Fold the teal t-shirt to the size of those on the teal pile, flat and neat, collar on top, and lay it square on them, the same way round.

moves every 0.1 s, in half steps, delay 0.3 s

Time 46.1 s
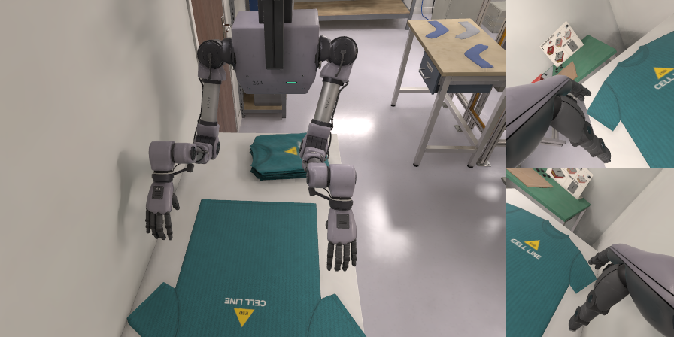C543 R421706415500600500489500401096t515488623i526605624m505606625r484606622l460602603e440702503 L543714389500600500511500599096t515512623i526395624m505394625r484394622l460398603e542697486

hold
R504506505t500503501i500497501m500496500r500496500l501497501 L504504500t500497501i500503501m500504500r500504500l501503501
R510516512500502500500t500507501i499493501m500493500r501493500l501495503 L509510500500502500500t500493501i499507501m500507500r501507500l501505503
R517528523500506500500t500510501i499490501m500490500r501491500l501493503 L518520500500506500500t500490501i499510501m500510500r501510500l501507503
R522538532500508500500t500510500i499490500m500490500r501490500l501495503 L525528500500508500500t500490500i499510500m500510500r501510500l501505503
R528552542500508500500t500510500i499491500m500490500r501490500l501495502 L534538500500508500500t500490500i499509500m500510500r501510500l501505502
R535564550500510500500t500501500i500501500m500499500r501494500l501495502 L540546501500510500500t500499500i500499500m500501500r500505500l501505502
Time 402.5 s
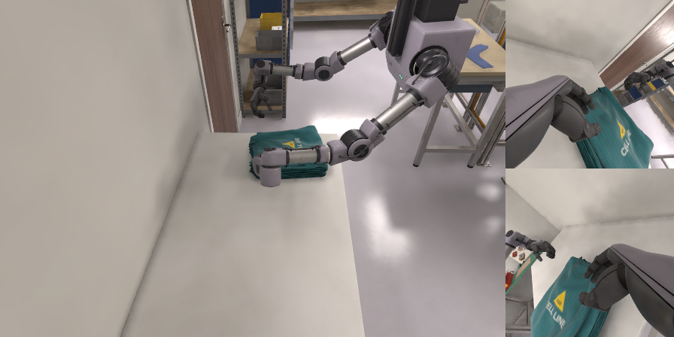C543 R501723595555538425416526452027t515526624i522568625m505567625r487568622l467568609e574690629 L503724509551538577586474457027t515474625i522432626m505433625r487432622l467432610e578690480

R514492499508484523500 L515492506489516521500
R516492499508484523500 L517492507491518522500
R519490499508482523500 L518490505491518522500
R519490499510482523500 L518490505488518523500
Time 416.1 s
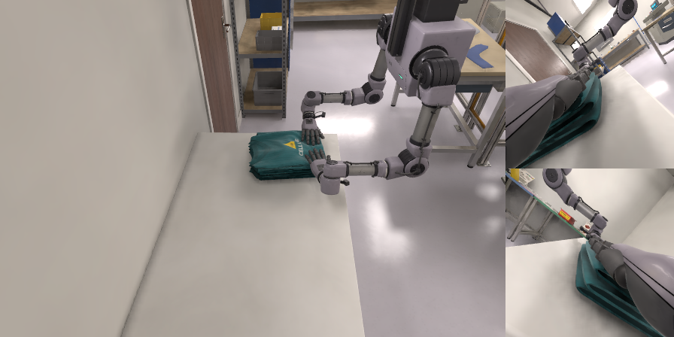C543 R558768579497586449497448414029t555604575i530643597m505653602r480645598l456622585e636723623 L559768529494585552508553415030t555396574i530356596m505347602r480356597l456378585e639723489

R500478500i500501500r500501499l500499500 L501478498496502498500i500502504m500500499
R500474500i500501499r500501499l500499500 L500472500496500498500i500502504m500499499r500499500
R497464501501502498500m500501499l499503496 L496466498496498498500i500500501r500498498l500499500
R492456502i500501498r500501499 L490458497496498498500l500498499
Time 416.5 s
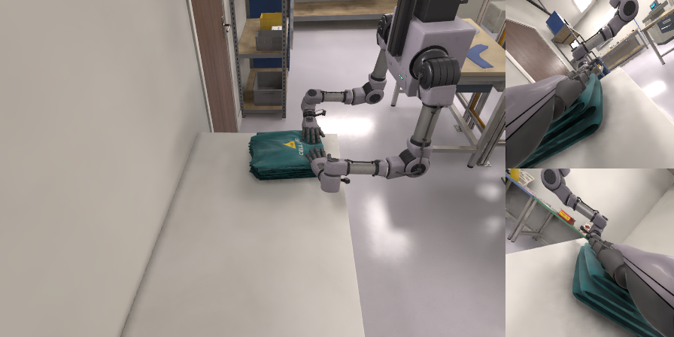C543 R559765579498586449496449414029t555604575i530642598m505653602r480644598l456620588e636723623 L560765529496586551508551414029t555396574i530356595m505348603r480357599l456381588e640723489

R478450507504504500500i500502497r500501498 L478450495494498499500
R464448508507504499500 L466448496493496501500r500501500l499497497
R456456506509506500500 L458456498493494501500r500497496
R452470504507506499500r500501498 L454468498492494498500
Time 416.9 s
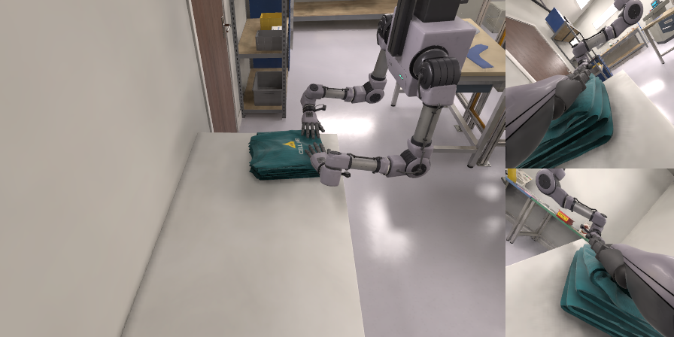C543 R558756580498586450495450414029t555604575i530641599m505654602r480646597l456620589e637723624 L559757528496588548509548413030t555396574i530357597m505346602r480358601l456380588e640722488

R451480503507506499500 L450478496492494498500
R445484505507508499500 L446484494494492499500
R446488503507508499500 L446488494494492499500
R448490504507506499500r500503497 L448492495494494499500
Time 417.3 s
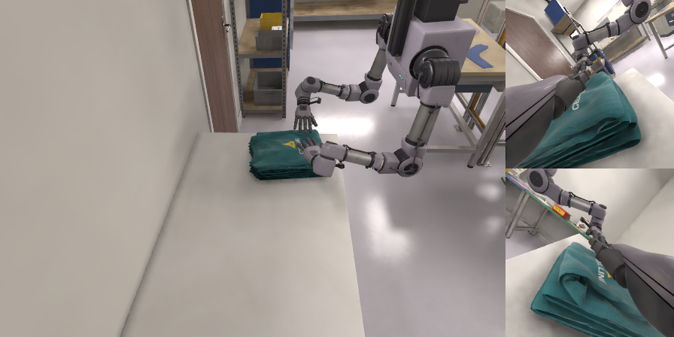C543 R548748581496589455491455411028t555604575i530641600m505654601r480643600l456620588e630722624 L550748527495590543513543411030t555396574i530357597m505347602r480359602l456378585e633722489

R451494503507506499500 L450494496494494499500
R455496503504506500500r500503496 L454496496496494500500
R461498502504504500500r500502497 L461498497496494500500
R465498502504504500500r500500499 L465498497496496500500
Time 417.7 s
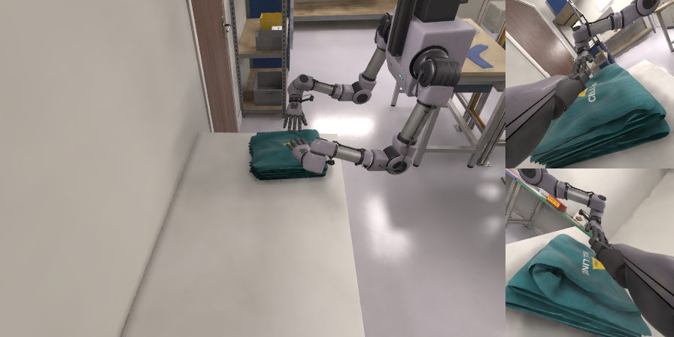C543 R536746583495592460486460409028t555604575i530641600m505654601r480644599l456620588e620721621 L538746526494592538518539410030t555396574i530357597m505347602r480358601l456378585e623721492

R477498501r500499501 L476498499
L492500498
R502502501
R502502501
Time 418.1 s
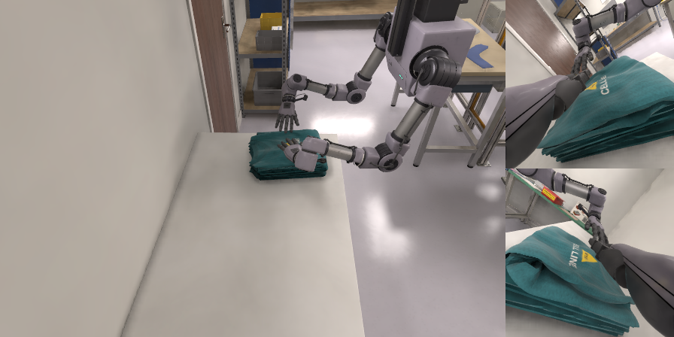C543 R528745583494593463483463409028t555604575i530641600m505654601r480645597l456620588e612719619 L530746525493593535521536409030t555396574i530357597m505347602r480358601l456378585e615719494

hold
hold
L498500499
R500502500
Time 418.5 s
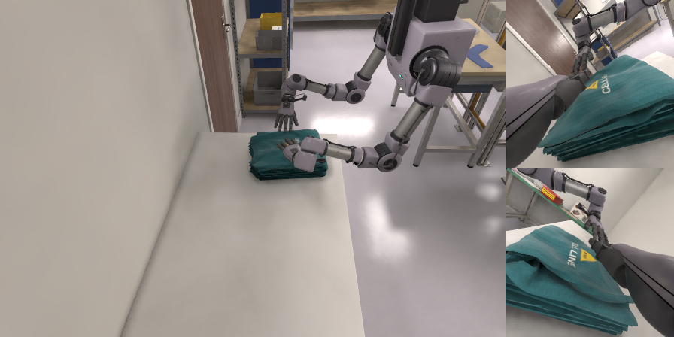C543 R528745583494593463483463409028t555604575i530641600m505654601r480645597l456620588e611718619 L529746525493593535521536409030t555396574i530357597m505347602r480358601l456378585e614718494

hold
hold
hold
R501504498497502501500 L501506503502498501500
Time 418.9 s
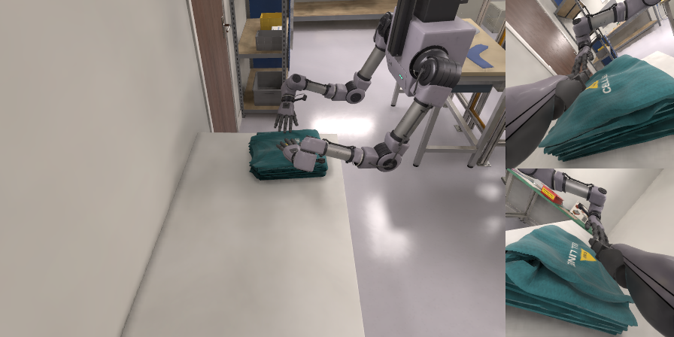C543 R528746583494593463483463409028t555604575i530641600m505654601r480645598l456620588e611718619 L529746525493593535521536409030t555396574i530357597m505347602r480358601l456378585e614718494

R503510495495502502500 L503512504505498503500r500501500
R506516492493502501500 L506514506508498502500r500497496
R507516490493502501500 L505516507508498502500
R505518491492502502500 L505518507510498503500
R507520490489502503500 L506520510512496504500
